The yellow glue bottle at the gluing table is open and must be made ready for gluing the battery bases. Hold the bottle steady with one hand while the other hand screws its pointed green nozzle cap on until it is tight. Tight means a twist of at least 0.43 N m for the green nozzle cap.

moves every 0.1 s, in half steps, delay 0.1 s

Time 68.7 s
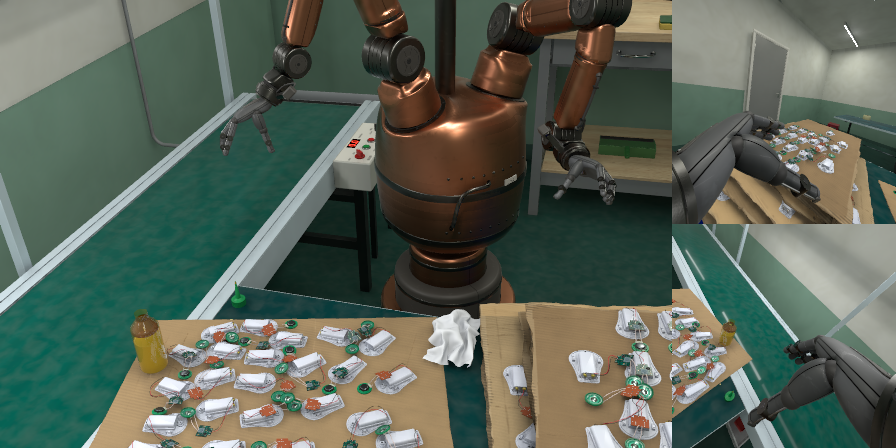C530 R440664616497595470401494489080t513490603i518589604m503590605r489590602e499555652 L612682578454539420425530558081t513510603i518411604m503411605r489410602e628601629

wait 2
Li501500500r500509501
Lm501500500r500536496
Li502500500m502500500r502554473
Lr502545457
Lr502522461
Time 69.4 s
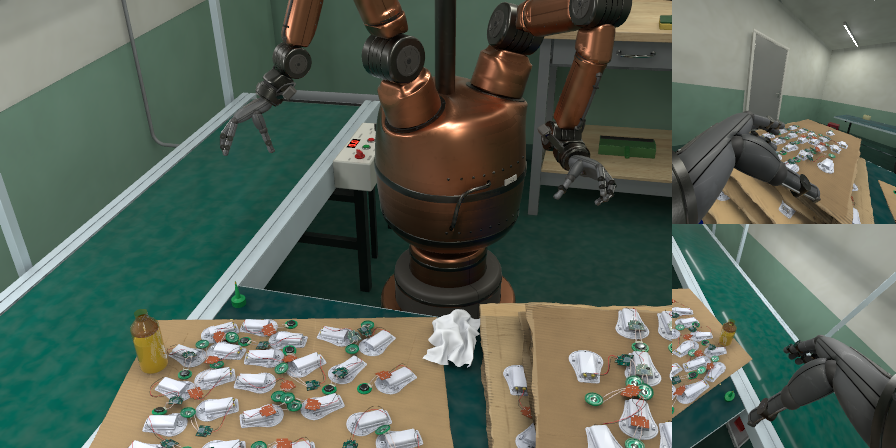C530 R440664616497595470401494489080t513490603i518589604m503590605r489590602e499555652 L612682578454539420425530558081t513510603i519411604m504411605r489445597e628601629

hold
hold
Lr500499496
R500504500 L500504500
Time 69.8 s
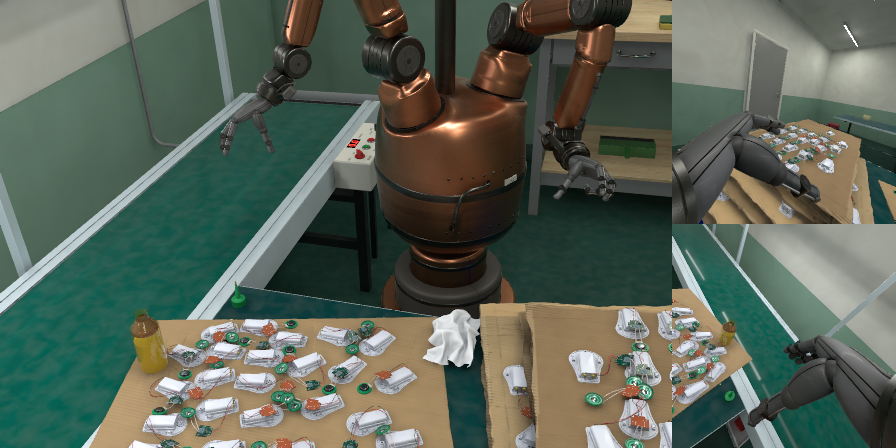C530 R440664616497595470401494489080t513490603i518589604m503590605r489590602e499555652 L612682578454539420425530558081t513511603i520411604m505411605r491467559e628601629

R500514500e500514500 L500514500e500514500
R500528500e503530502 L500528500e500528500
R500540500e502542501 L500540500e500540500
R500550500e493546495 L500550500e500550497
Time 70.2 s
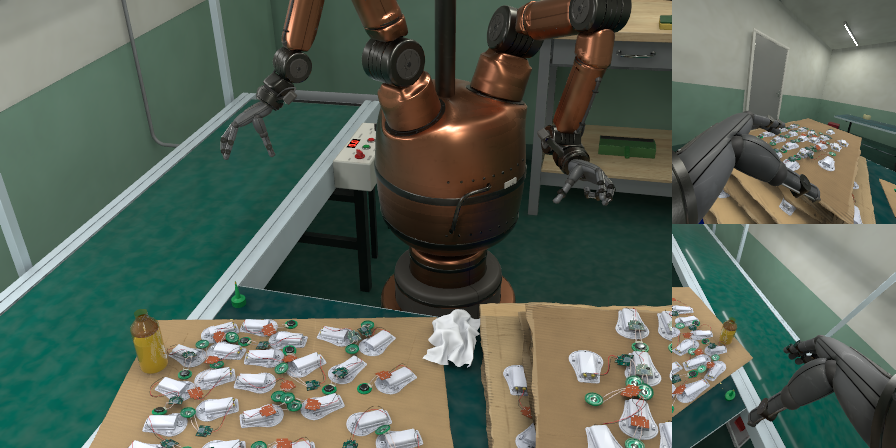C530 R440668616497595470401494489080t513490603i518589604m503590605r489590602e498559652 L612686578454539420425530558081t513511603i520411604m505411605r491466556e628605629

R500554500e490548493 L500552500e501554496
R500548500e497544498 L500546500e501548498
R500544503e498542499 L499544502e501544498
R500538503e502540501 L500540503e500540500
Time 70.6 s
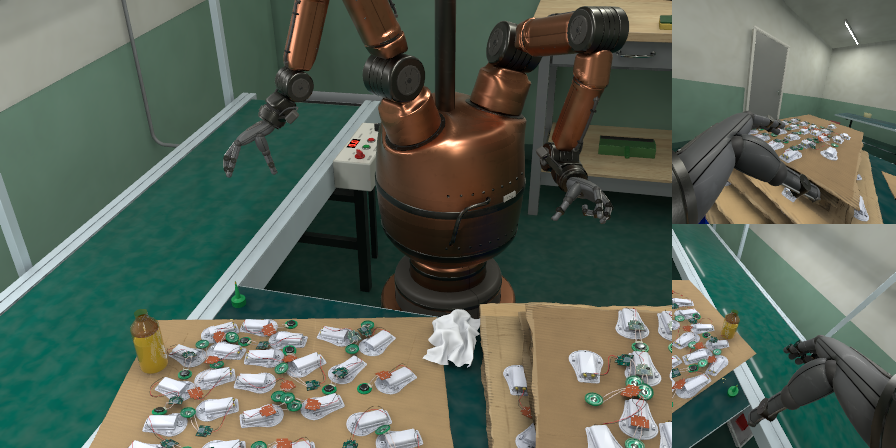C530 R440678616497595470401494489080t513490603i518589604m503590605r489590602e497569651 L612697578454539420425530558081t513511603i520411604m505411605r491466556e628615628

R500540500e500540500 L500540500e500540500
R498538499e502540501 L500538500e500540500
R500540500e502540501 L500540500e500540500
R500538500e503540502 L500538500e500540500
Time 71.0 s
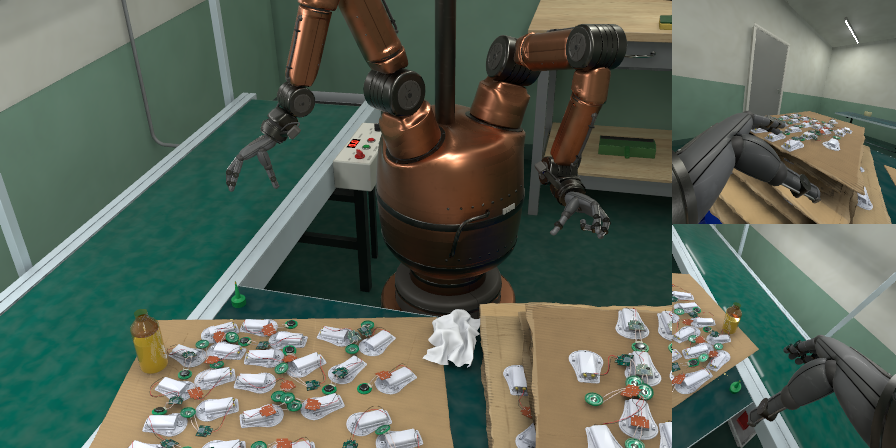C530 R440686616497595470401494489080t513490603i518589604m503590605r489590602e497578651 L612704578454539420425530558081t513511603i520411604m505411605r491466556e628624628

R502538501e502540501 L500540500e500540500
R500534500e507538505 L500534500e500534503
R500522500e511530508 L500522500e499522504
hold
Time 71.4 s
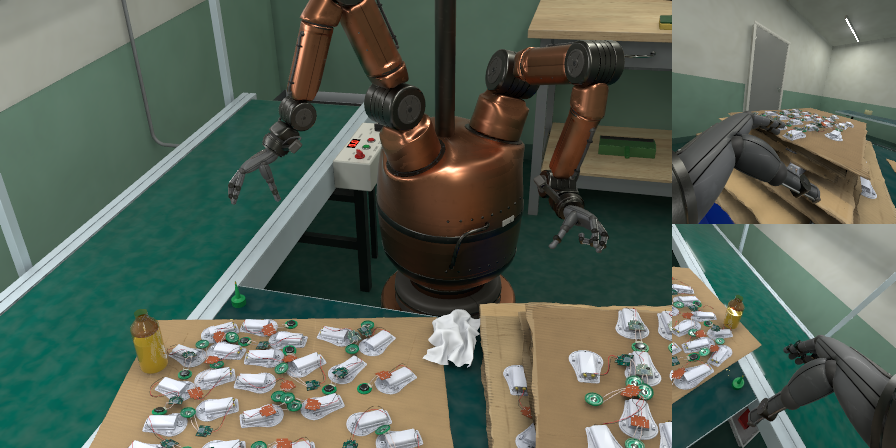C530 R440695616497595470401494489080t513490603i518589604m503590605r489590602e498586652 L612714578454539420425530558081t513511603i520411604m505411605r491466556e628633629

hold
hold
hold
hold
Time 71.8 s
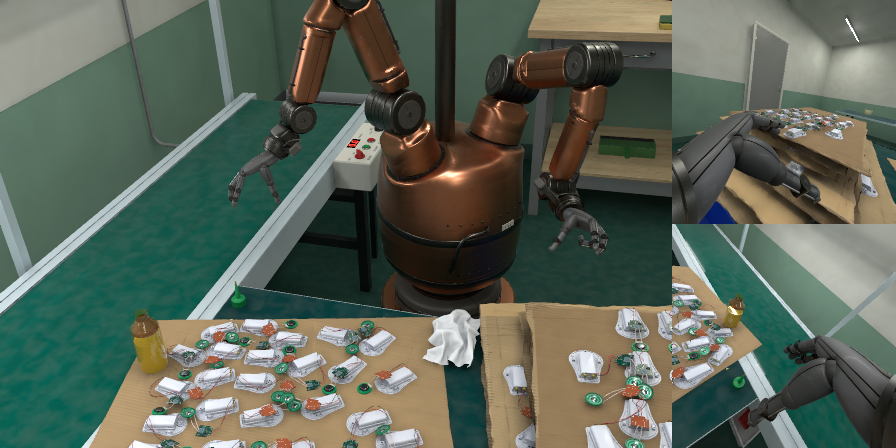C530 R440696616497595470401494489080t513490603i518589604m503590605r489590602e499588652 L612715578454539420425530558081t513511603i520411604m505411605r491466556e628633629

R492514494503490502500t500507501i500492501m500492500r500492500
R482526484506480502500t500512501i500488501m500488500r500488500
R475536477508474503500t500512501i500487501m500488500r500488500
R471542475509470504500i500496500m500498500r500494500
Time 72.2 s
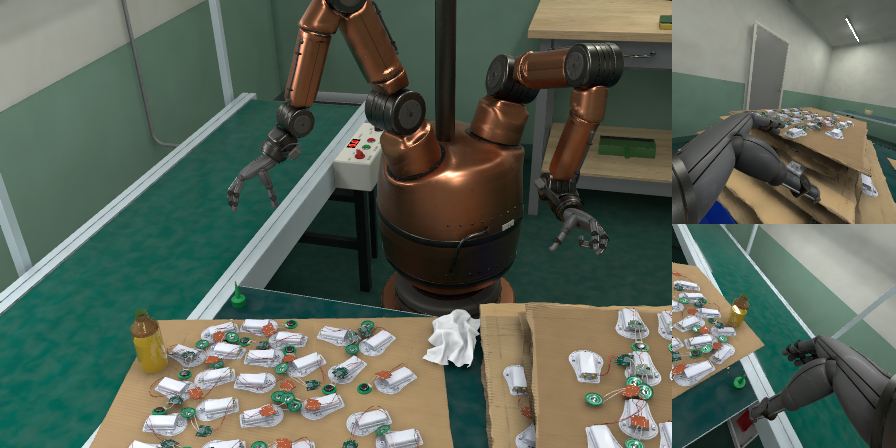C530 R438699615498596472402493482074t513496604i518581606m503583605r490583602e495590650 L612715578454539420425530558081t513511603i520411604m505411605r491466556e628634629

R471544475511466505500t500511500i500495500m500497500r500494500
R473546476512466504500t500504500m500495500
R475546477512468504500m500495500
R475546477509468504500t500504500m500499500
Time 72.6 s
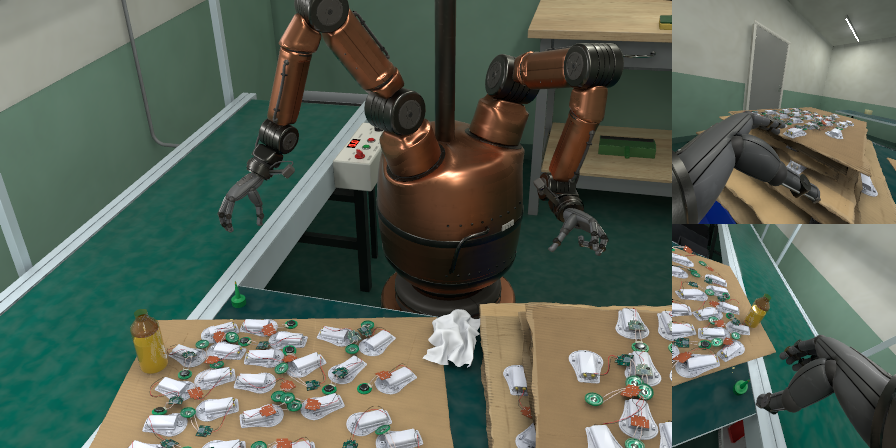C530 R432709610501598480409493458055t513507605i518574606m503577605r490574602e484597642 L612715578454539420425530558081t513511603i520411604m505411605r491466556e628634629

R476548478509468504500t501518498i500491500m500496500
R478550479511468505500t500499500i500500499m500498500
R481550482511468505500i500502500
R482550484509468504500
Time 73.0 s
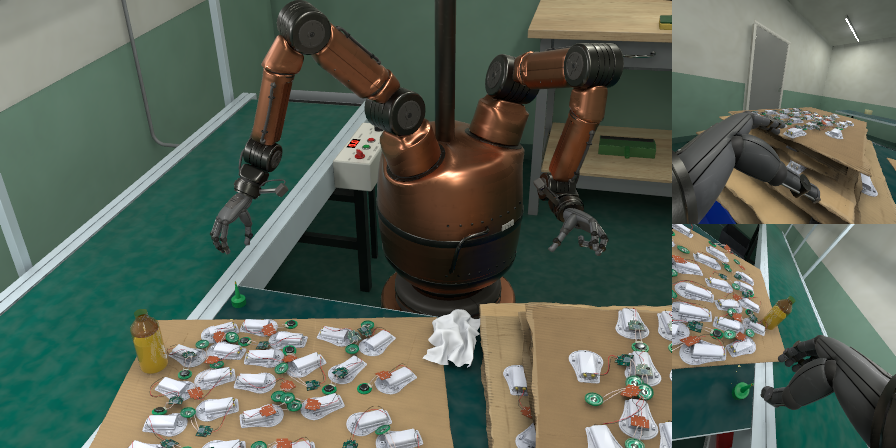C530 R427719605502599489423495437041t513516604i518568605m503572605r490573602e474605636 L612715578454539420425530558081t513511603i520411604m505411605r491466556e628634629

R485550487509468504500i500502500
R490550490509470504500
R493544493509474504500
R498534496508480503500
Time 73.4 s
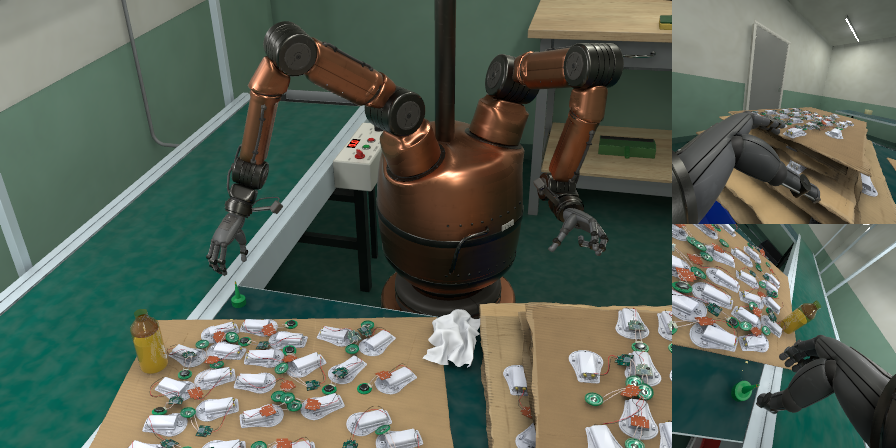C530 R424729603501600496438498422053t513507605i518573605m503572605r490573602e467615632 L612715578454539420425530558081t513511603i520411604m505411605r491466556e628634629

R498518499
R499504502500496500500
hold
R500500500
